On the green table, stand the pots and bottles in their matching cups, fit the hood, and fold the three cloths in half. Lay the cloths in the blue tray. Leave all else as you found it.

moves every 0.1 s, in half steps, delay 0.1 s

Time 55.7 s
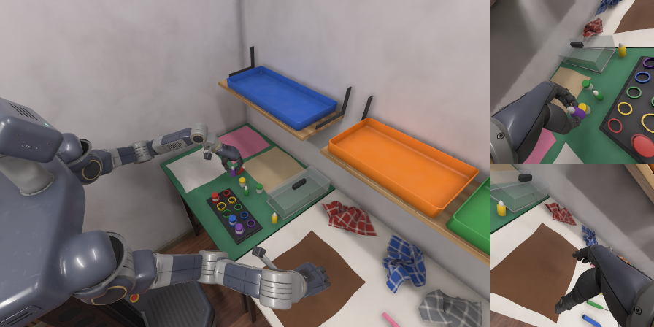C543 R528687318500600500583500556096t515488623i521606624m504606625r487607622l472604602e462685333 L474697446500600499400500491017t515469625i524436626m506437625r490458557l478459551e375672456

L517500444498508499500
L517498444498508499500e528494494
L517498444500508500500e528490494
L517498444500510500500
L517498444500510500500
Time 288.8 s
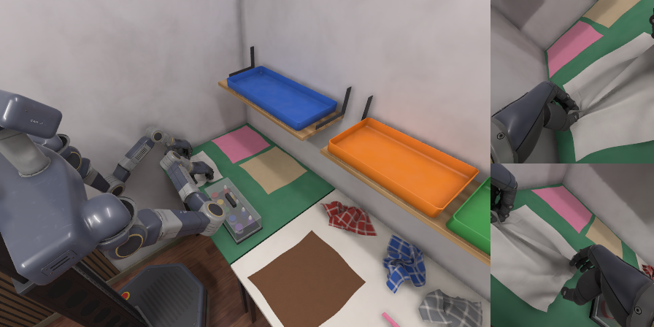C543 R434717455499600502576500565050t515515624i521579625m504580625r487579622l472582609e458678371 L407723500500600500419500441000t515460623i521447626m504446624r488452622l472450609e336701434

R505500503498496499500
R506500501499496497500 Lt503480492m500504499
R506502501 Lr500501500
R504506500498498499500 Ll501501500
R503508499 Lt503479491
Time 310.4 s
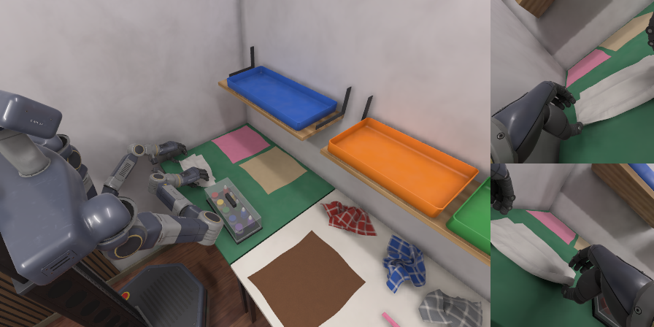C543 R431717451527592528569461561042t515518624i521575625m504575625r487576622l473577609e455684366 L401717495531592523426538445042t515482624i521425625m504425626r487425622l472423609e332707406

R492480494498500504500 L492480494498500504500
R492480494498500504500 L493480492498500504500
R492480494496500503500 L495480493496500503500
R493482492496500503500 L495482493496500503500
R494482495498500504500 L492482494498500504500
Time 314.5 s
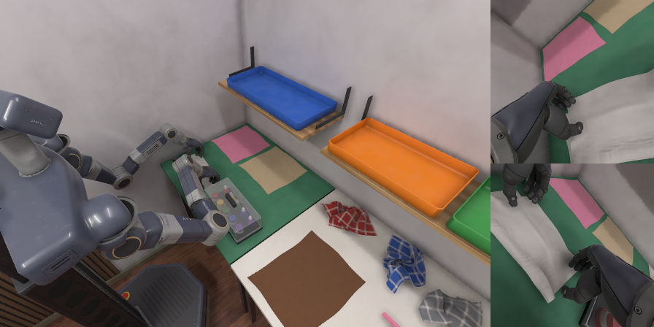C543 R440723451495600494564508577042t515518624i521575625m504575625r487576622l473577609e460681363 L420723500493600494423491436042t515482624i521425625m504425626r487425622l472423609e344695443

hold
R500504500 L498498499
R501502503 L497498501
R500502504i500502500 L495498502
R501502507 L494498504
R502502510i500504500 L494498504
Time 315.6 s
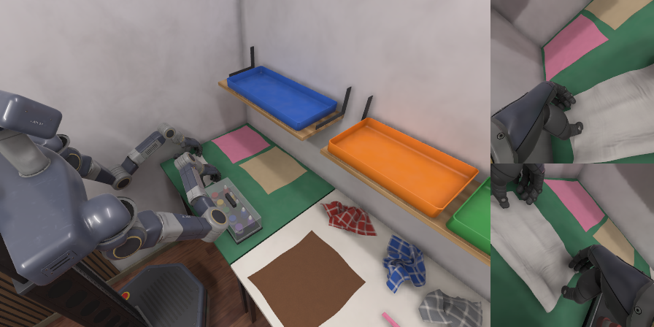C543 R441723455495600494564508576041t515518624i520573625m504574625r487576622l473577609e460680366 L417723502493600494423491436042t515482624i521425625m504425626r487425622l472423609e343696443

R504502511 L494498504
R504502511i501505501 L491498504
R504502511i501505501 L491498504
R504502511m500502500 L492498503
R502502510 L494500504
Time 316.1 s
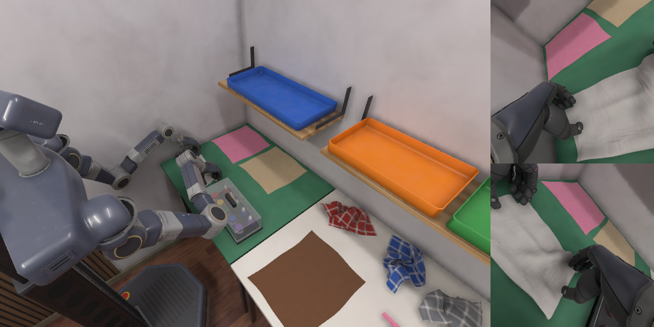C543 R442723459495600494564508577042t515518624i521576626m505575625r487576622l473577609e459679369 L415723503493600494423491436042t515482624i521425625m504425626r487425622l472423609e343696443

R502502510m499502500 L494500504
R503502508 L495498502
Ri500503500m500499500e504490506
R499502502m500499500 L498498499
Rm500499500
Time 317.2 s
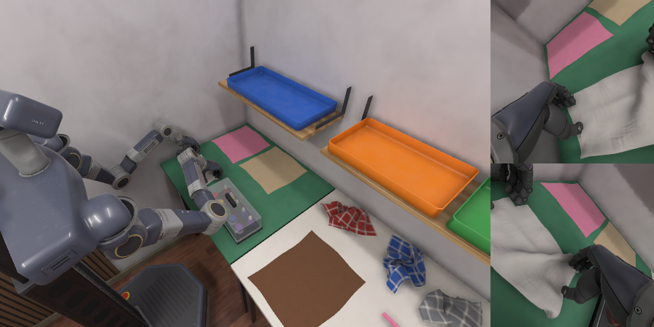C543 R443723461495600494564508577044t515518624i521578626m504575625r487576622l473577609e459676371 L414722504493600494423491436042t515482624i521425625m504425626r487425622l472423609e342696443

R499480497i500497500 L502486496
R499480497 L504486493
R500478496i500497500 L508490493
R501478494 L513494491
R506480492503502499500 L514496489
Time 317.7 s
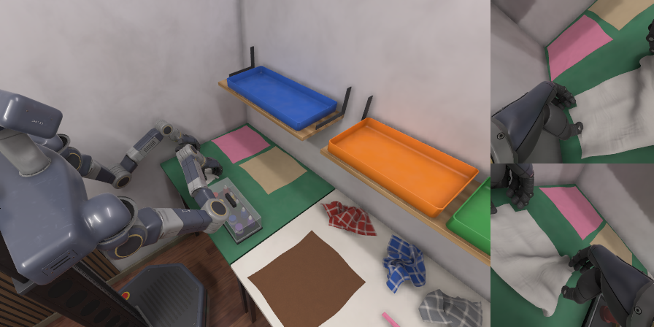C543 R443718461495600494564508577042t515518624i521576626m504575625r487576622l473577609e460675371 L415720504493600494423491436042t515482624i521425625m504425626r487425622l472423609e343695444

R509482491504502497500 L514498489
R508484488 L514498489
R508486488504502497500 L514500489
R510486489504502496500 L512504490
R511488488504502497500 L506510492
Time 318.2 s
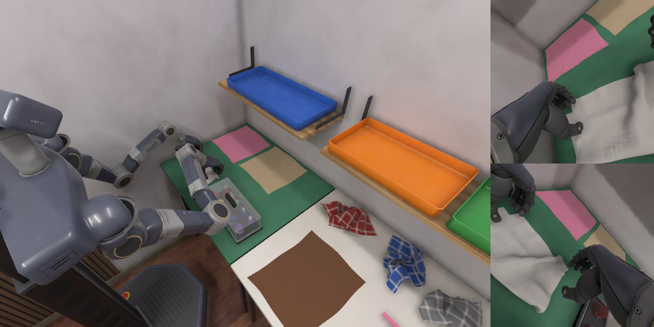C543 R446713459497600497565504576042t515518624i521575626m504575625r487576622l473577609e462675369 L419720501493600494423491436042t515482624i521425625m504425626r487425622l472423609e345695444

R509488487504502497500 L503512495
R508488488 L502512496
R506490492502502496500 L499510497
R505492494 L499508497
R504494493 L498504499
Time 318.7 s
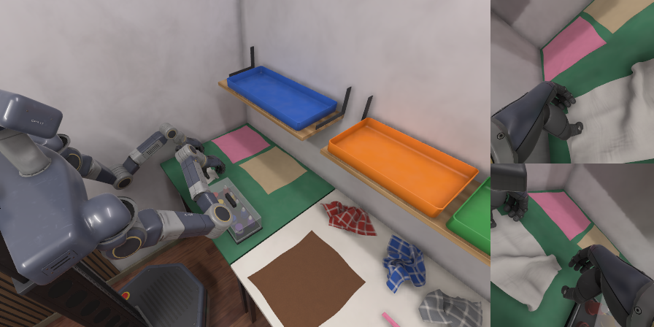C543 R448711456500600500567500575042t515518624i521575626m504575625r487576622l473577609e464675367 L420723500493600494423491436042t515482624i521425625m504425626r487425622l472423609e345695443

R503496495503500499500 L499504497
R502498496
R499500497500500500500
hold
Lm499499500
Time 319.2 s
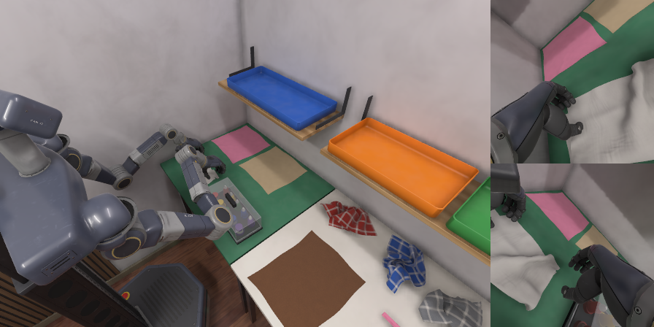C543 R449710456500600500567499574042t515518624i521575626m504575625r487576622l473577609e464676365 L420723500494600495423492436041t515482624i521425625m504426625r487425622l472423609e345696442

L498502499
L496502500
L495502502i500499501
L492502503m500499500
L488502505
L487504507
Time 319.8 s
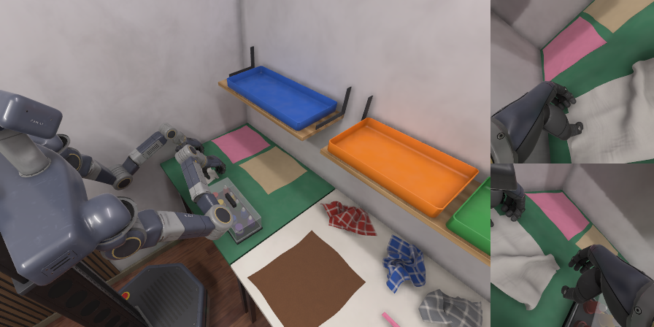C543 R449710456500600500567499574042t515518624i521575626m504575625r487576622l473577609e464676366 L419723501494600495423492437042t515482624i521425626m503425625r487425622l472423609e344696442

L487504509
L485504508
L486504506i499499500
L487504507
L487504507i499500499
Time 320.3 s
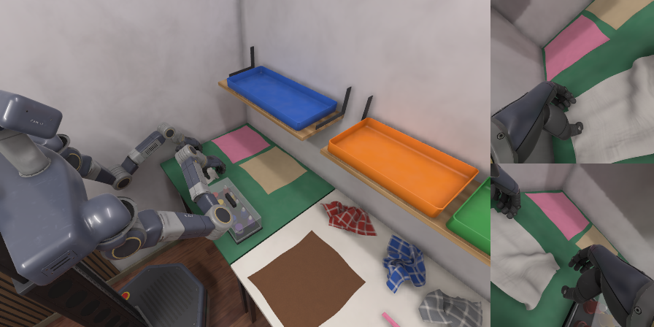C543 R449710456500600500567499574042t515518624i521575626m504575625r487576622l473577609e464676366 L417723503494600495423492437042t515482624i522424626m503424625r487425622l472423609e344696442

L485502508
L486502506
L489502504m501501500
L492502503
hold
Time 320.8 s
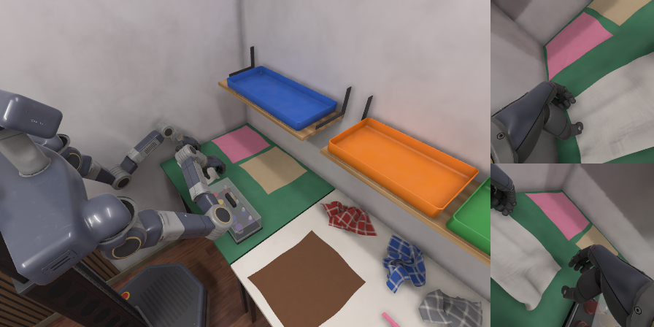C543 R449710456500600500567500574042t515518624i521575626m504575625r487576622l473577609e464676366 L414723505494600495423492436042t515482624i521424625m504425625r487425622l472423609e343696443

Li499501500
hold
Li500501501m499500501
hold
R501498498
R501490498e504484502 L498494499e497488505
R498474499e504470502 L498478499e497472505
R498458499e501460503 L498460499e500460504
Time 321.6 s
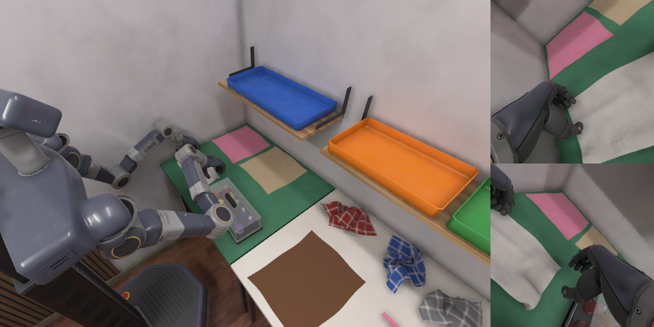C543 R449709456500600500567500574042t515518624i521575626m504575625r487576622l473577609e464675366 L414722505493600495423491436041t515482624i521425626m504425626r487425622l472423609e342695443

R499448497e501456503 L499448497m500500499e502456505
R499448497e501456503 L499446497e502456505
R499456497e499458502 L499454497e503458504
R501460498e499460502 L501460498e502458501
R501460498e500460500 L501460498e502458501
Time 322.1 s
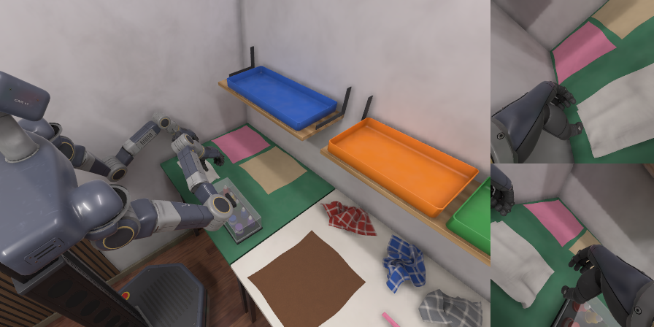C543 R449696456500600500567500574042t515518624i521575626m504575625r487576622l473577609e465663366 L414709505493600494424491436041t515482624i521425626m504425625r487425622l472423609e342684444

R499466497e498462499 L499464497e501460498
R499480497e498472499 L499480497e499470497
hold
L498500499
hold
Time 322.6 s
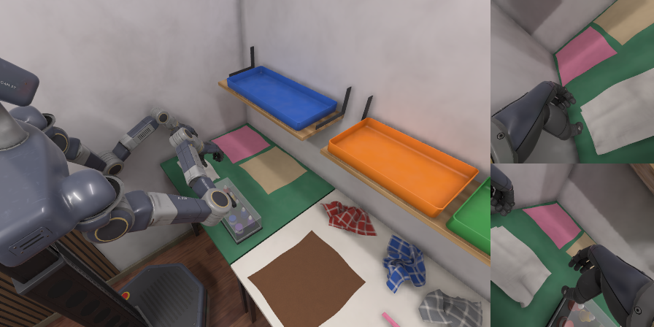C543 R449690456500600500567500574042t515518624i521575626m504575625r487576622l473577609e464655366 L414704505493600494423491436041t515482624i521425626m504425625r487425622l472423609e342675443

R498498499
hold
R499498497 B503500500
B511498500
B521497499
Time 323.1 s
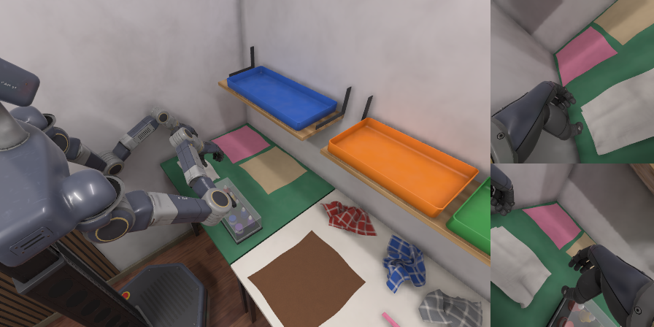C543 R449690456501600500567499574042t515518624i521575626m504575625r487576622l473577609e465655366 L414703505493600495423492436041t515482624i521425626m504425625r487425622l472423609e342675444

B531495499
B540494499
B546493499
B549493498
B549493498
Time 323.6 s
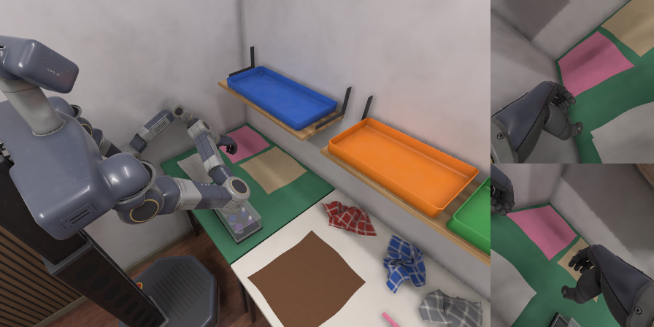C543 R466690469500600500567500574042t515518624i521575626m504575625r487576622l473577609e479655377 L431704519493600494423491437041t515482624i521425626m504425625r487425622l472423609e357675455

B547493498
B543493499
B537494499
B530495499
B520497499
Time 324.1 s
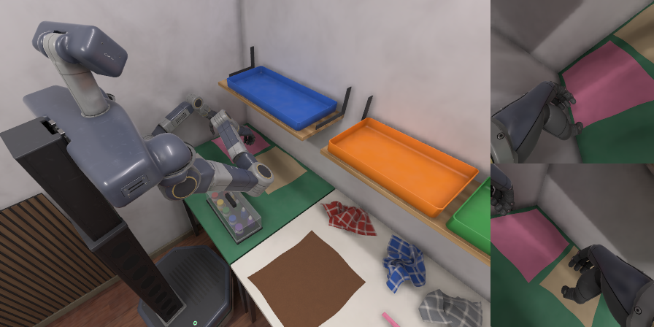C543 R486690484500600500568500574042t515518624i521575626m504575625r487576622l473577609e499655392 L451704534493600494423491437041t515482624i521425626m504425625r487425622l472423609e377675471

B509499500
hold
hold
hold
hold
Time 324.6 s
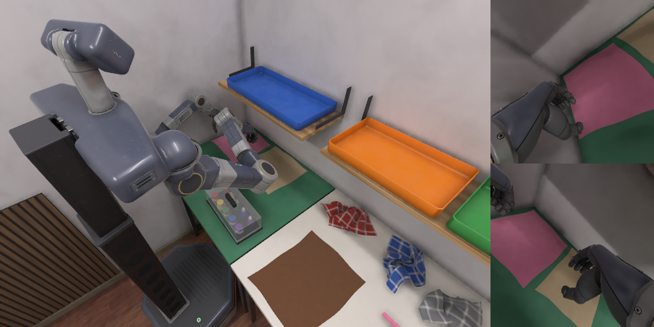C543 R488690485501600500567499574042t515518624i521575626m504575625r487576622l473577609e503655395 L453703535493600495423492437041t515482624i521425626m504425625r487425622l472423609e381676474

hold
hold
hold
hold
hold
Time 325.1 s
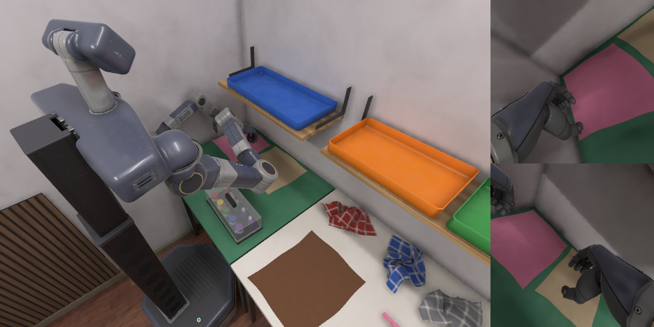C543 R488690486500600500568500574042t515518624i521575626m504575625r487576622l473577609e503655396 L454704536493600495423491437041t515482624i521425626m504425625r487425622l472423609e381675475

R503500495t500499500i500502500m500502500r500502500l500502500 L503500495t500501500i500498499m500498500r500498500l500498500
R508502493t500490500i500510500m500510500r500510500l500511500 L508500493t500510500i500490499m500490500r500490500l500490500
R513504488500502500500t500482500i500518500m500518500r500516500l500514499 L513500487t500518500i500482500m500482500r500484500l500483498
R515506483r500515500 L518500482501502498500t500516500i500484500r500485500l500486497
R522508479500502500500 L525500477501504498500
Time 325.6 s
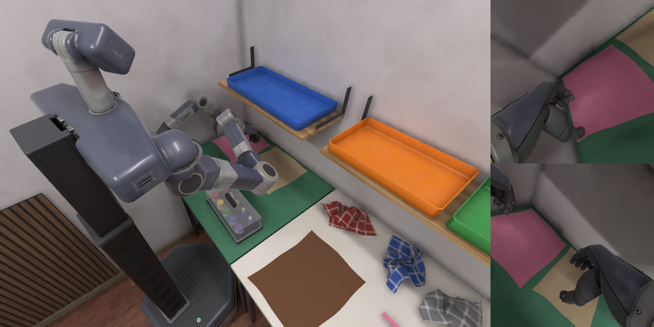C543 R490691484500600500568500573069t515505624i521589626m504589626r487589622l473590609e503656394 L456704534493600495423491437068t515494624i521411626m504411625r487412622l472408608e382675474

R528510476500504500500l500502500 L529502474
R532512471l500502500 L533504470503502499500
R536514469500504500500l500502499 L537504467502504496500
R539514468500504500500l500502499e510506462 L539502466502504496500
R539512468500504500500 L539504466
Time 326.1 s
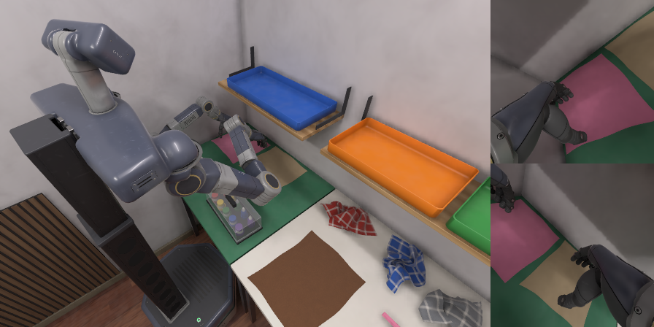C543 R499694477500600500571500571079t515500624i521593626m504594625r487594622l473592608e505659386 L465705526495600496420494440079t515500624i521406625m504407625r487406622l473408608e385676473

R536512469500504500500 L540504464501504498500
R536514469500504500500 L538504465503504499500
R539514468500504500500 L537504467504504497500
R537514467500504500500 L539504466
R536514469500504500500e504504466 L539502466501502498500
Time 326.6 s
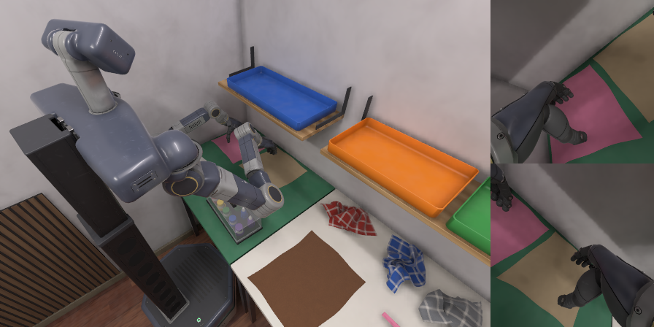C543 R510698469500600500573500568079t515500624i521593626m504594625r487594622l473592608e506662375 L476707517497600498418496442079t515500624i521406625m504407625r487406622l473408608e389676471

R536514469500504500500e505502469 L539502466501504498500
R539514468500506500500e500504469 L538504465502504496500
R536514469 L538504465502504496500
R538516470500504500500 L537506467
R537516471500504500500 L539506468501504498500
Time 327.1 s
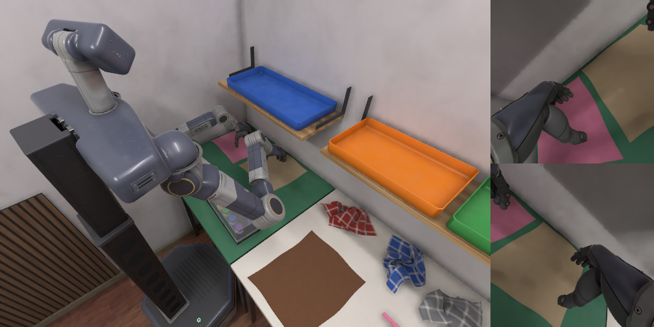C543 R520703460500600500576500565079t515500624i521593626m504594625r487594622l473592608e506663365 L488708508498600499417498445079t515500624i521406625m504407625r487406622l473408608e394675470

R538520474500504500500 L540506469
R536524478500504500500 L539510472501502498500
R533526483500504500500e499500488 L537514476502502496500
R530526488e501498494 L537514480501502498500
R528528494499502497500 L534516486501502498500
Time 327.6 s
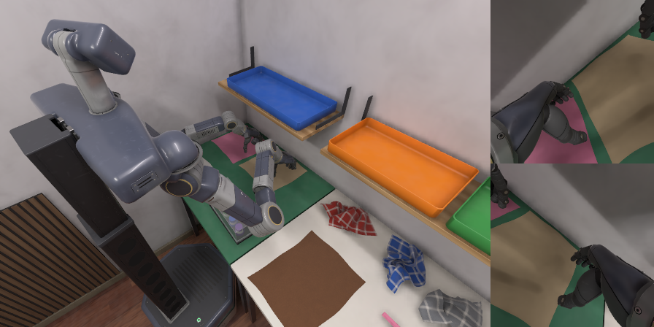C543 R531710455499600500578500562079t515500624i521593626m504594625r487594622l473592608e504665359 L499711501500600500415500447079t515500624i521406625m504407625r487406622l473408608e400673469

R523530498 L530520490501502498500
R516528499500502500500 L523522494500502500500
R512526499 L519522494
R507524499 L513522496
R503522499 L505522498
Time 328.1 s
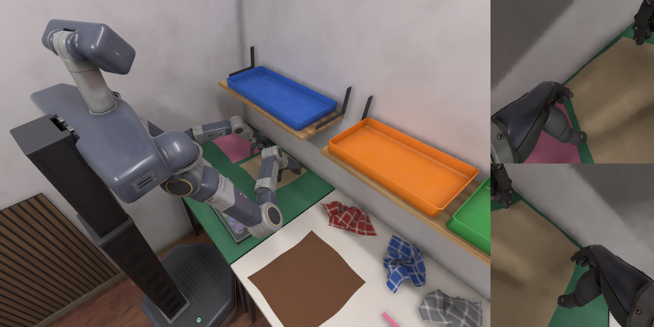C543 R537718454500600500579500561079t515500624i521593626m504594625r487594622l473592608e503666359 L507718498499600500414499448079t515500624i521406625m504407625r487406622l473408608e407670469

R500520500 L501522498
R497518501e501500503 L498520499
R497514501 L497514501
R498510499 L496512500
R498508499 L496508498
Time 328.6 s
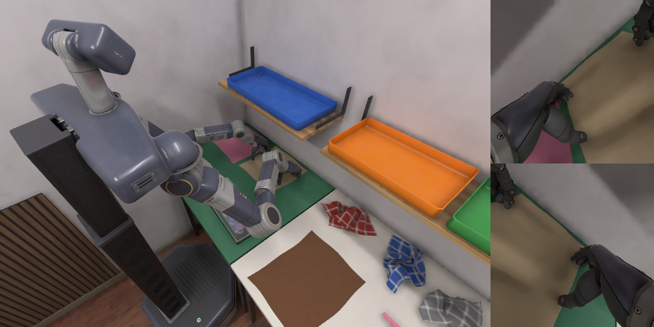C543 R537723454500600500579500562079t515500624i521593626m504594625r487594622l473592608e502667360 L508723498500600500414500448079t515500624i521406625m504407625r487406622l473408608e408670468

R498506499 L498504499
R498502499 L498502499
L498502499m501499501
Rm500501500
hold
Rt500506500i500498499m500496500r500496500l500495501 Lt500495500i500505500m500504500r500503500l500505501
R496502498t500513500i500490499m500488500r500488500l500487501 L495502497t500487500i500513500m500512500r500511500l500513501
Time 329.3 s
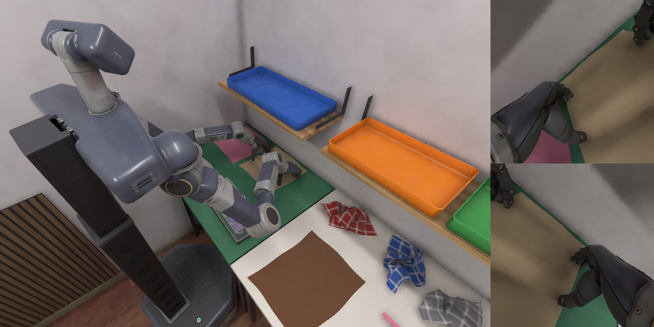C543 R537724454500600500579500561078t515500624i521593626m504593625r487594622l473592608e502667360 L508724499500600501415500448079t515500624i521406625m504407625r487406622l473408608e408670468

R493502496t500513500i500489500m500488500r500488500 L494502495t500487500i500513500r500511500
R492502494t500512500i500487500m500488500r500488500l499493499 L491502496t500488500i500512500m500512500r500511500l499507499
R490502493t500511500i500487500m500488500r500488500l499491499 L489502495t500489500i500512500m500512500r500512500l499508499
R491502496t500510500i500488500m500488500r500488500l500490500 L489504495t500490500i500512500m500512500r500512500l500510500
R493502496t500510500i500490500m500488500r500493500l500495500 L491504496t500491500i500505500m500512500r500511500l500505500
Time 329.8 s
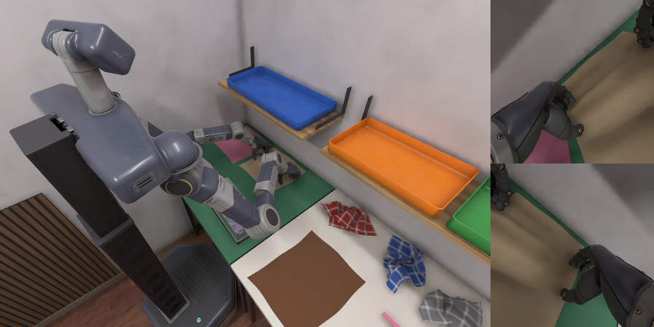C543 R536724454500600500579500561049t515514624i521577625m504581625r487577622l472576609e501668359 L507724498500600500414500448047t515483624i521424625m504419625r487422622l472424609e407671468

R493502496t501510500i500495500m500489500r500494500l500497500 L490504497t500496500i500505500m500511500l500503500
R494502495t501509500i500497500m500495500 L490504497t500497500m500506500
R494502495t501506500m500495500 L489504495t500499500i500501500r500502500l500502500
R494504495t501508498i500496499m500498499r500495500l500495500 L489504495t501489498i500505499m500504499r500504500l500504500
R493504496t502519495i499490498m500494499r500494500l500494500 L491504496t500497500i500501500m500502499r500500499l501500500
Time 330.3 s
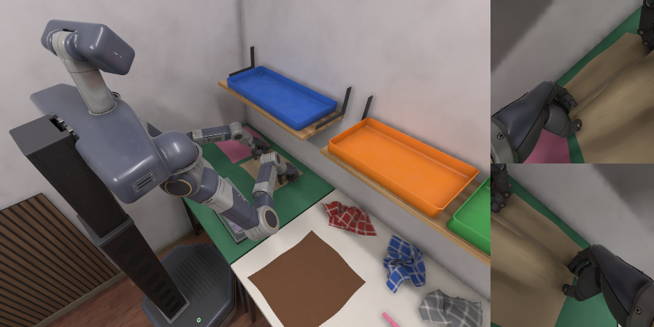C543 R535724453500600500579500562030t514523625i521567625m504568625r487567622l472569609e500668358 L506724497500600501414501448030t515475624i521433625m504429626r487433622l472431609e406672467

R493502496t503529491i499485496m500492498 L491504496t500491498i500505499m500505499r500503500l500503500
Rt503523493 Lt499503501i500498501r500498500l500498500
Rt499487504i501510502m500503501r500505500l500505500 Lt500495499i500503500m500502500r500503500l500503500
Rt499481505i501512503m500506502 Lt501489497i500506498m501504499l500503500
Rt499481504i500511502m500507502 Lt501490497i500506498r500504500l500504500
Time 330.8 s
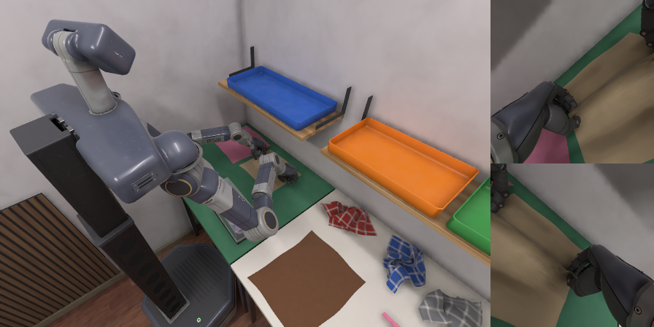C543 R534724452500600500579500561003t516542621i521558624m504562624r487562622l472564609e500669358 L505724496500600500414500448020t515469624i521436625m504432625r487435622l472433609e405673467

Rt499492502i500507502 Lt500497500i500503500m500502500
Rt500496501i500505501m500504501 Lt500503501i500500501
R498500499 L498500499i500501500r500501500l500501500
R498500499t500498500 Lt500499500i500502500m500501500r500502500l500502500
Rm500501501
Ri500502500
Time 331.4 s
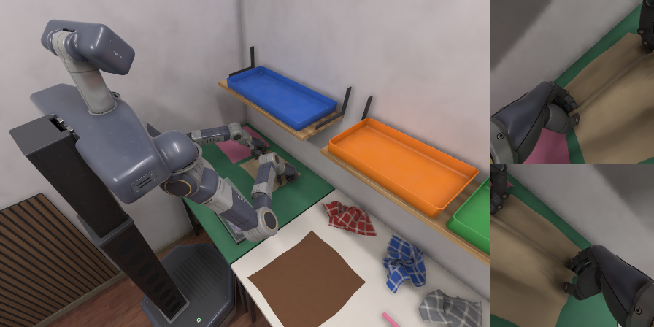C543 R534724452500600500579500561027t515526625i521568626m504568626r487566622l472569609e500669358 L504724496500600500414500448011t516464623i521440625m504435625r487440622l472438609e405673467

Ri500501500m500500501 Lm500501500r500501500l500501500
Rt500505500i500494500m500495500r500494500l501495500 Lt500495499i500504499m500502500r500501500
R500500500t500506500m500494500 L498500499t501489496i500507497m500504499l500501500
Rt500506499i500493499m500493499r500494500l500495500 Lt501486495i499509497m500504499r500501500
Rt500505499i500493499m500493499r500494500l500495500 Lm500503499r500501500l501501500
Rt500504500i500494500m500494500r500494500l500495500
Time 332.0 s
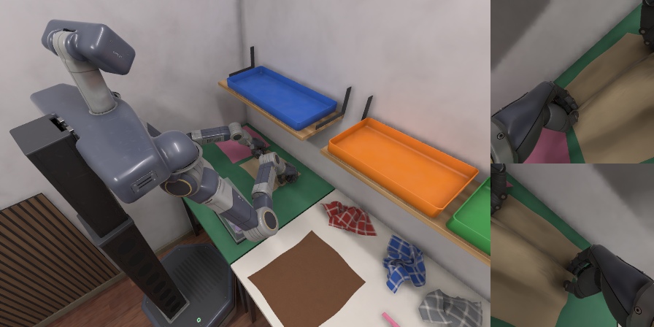C543 R534724452500600500579500561017t515530624i521563626m504563626r487561622l473564609e500669358 L504724496500600500414500448001t516457621i521442624m504439624r487442622l472440609e405673467

Rm500495500r500494500l500495500 Lm500501500r500501500l500501500
Rt500503501i500495500m500494500r500494499l500495500 Li500508498m500501500r500501500l500501500
Rt500504500i500494499m500494499r500494499l500495500 Lr500501500l500501500
Rt500506500i500494500m500494500r500494500l500495500 Lt501492497i500509497m500501500r500501500l500501500
Rt500506500i500495500m500494500l500495500 Lm500501500r500501500l500501500
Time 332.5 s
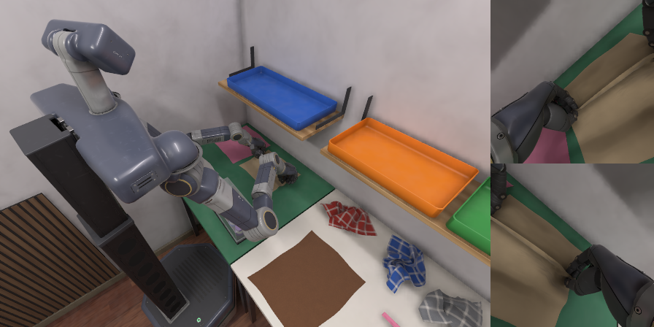C543 R534724452500600500579500561004t515535625i521554626m504555626r487551621l472555609e500669358 L505724496500600500414500448000t516456621i521442625m504441624r487443622l472441609e405672467

Rt500507500i500494499m500494500l500495500 Lr500501500l500501500
Rt500509499i500494498m500494499 Lt501492497m500501500r500501500l500501500
Rt500511497i499493498m500496498
Rt501519493i499489496m501494496 Li499510497l500501500
Rt502525490i498485494m501492496 Lt501491497m500501500
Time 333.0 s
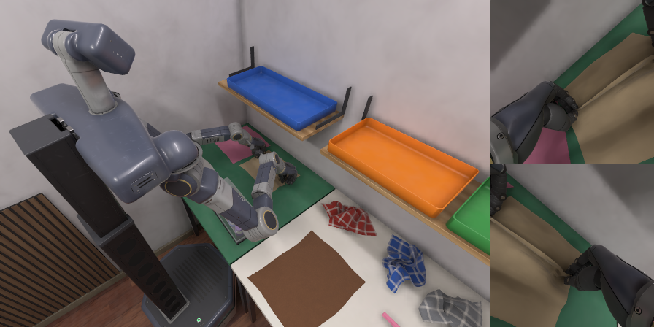C543 R534723452500600500579500562000t515537626i522552626m504551627r487547622l472549609e500669358 L504724496500600500414500448000t516455621i521442625m504442624r487445622l472443609e405672467

Lr500501500
Lm500501500l500501500
R498502499 Lt501490496i500511496m500502499r500501500
R500502500 Lr500501500
hold
Lm500501500
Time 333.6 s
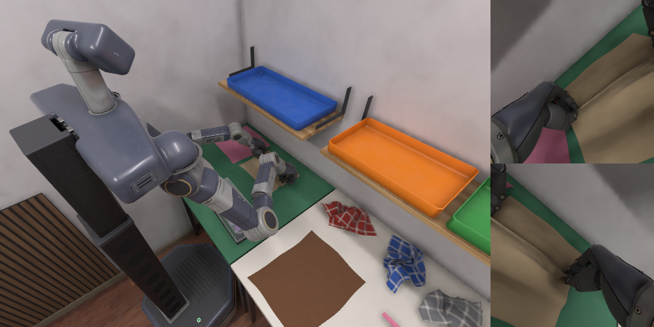C543 R534724452500600500579500561000t515538626i521551626m504551627r487547622l472549609e500669358 L504724496500600500414500448000t516455621i521442625m504444623r487446622l472444609e405672467

R500502500
hold
Ll500501500
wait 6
R500498500 L497498501
R500496500 L498496499
R498492499 L498492499
R498488499 L498486499
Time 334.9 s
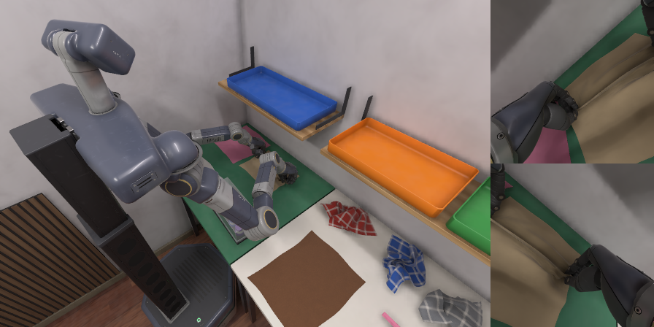C543 R534723453500600500579500561000t515538626i521551626m504551627r487547622l472549609e500669358 L504723496499600500414500448000t515455621i521442625m504444624r487447622l472445609e405672467

R498482499 L496482498
R498480499 L496480498
R498480499 L498480499
R498480499 L497480501
R496482498 L497482501
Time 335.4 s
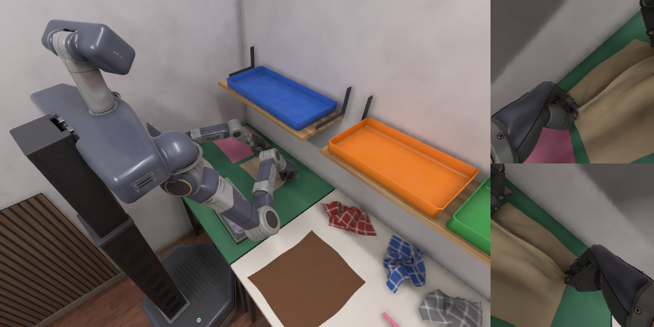C543 R534719453500600500579500561000t515538626i521551626m504551627r487547622l472549609e501668358 L504719496500600500414500448000t515454621i521442625m504444624r487447622l472445609e405672467

R496482498 L498482499
R498482499 L498482499
R498486499 L498484499
R498490499 L498488499
R498492499 L498492499
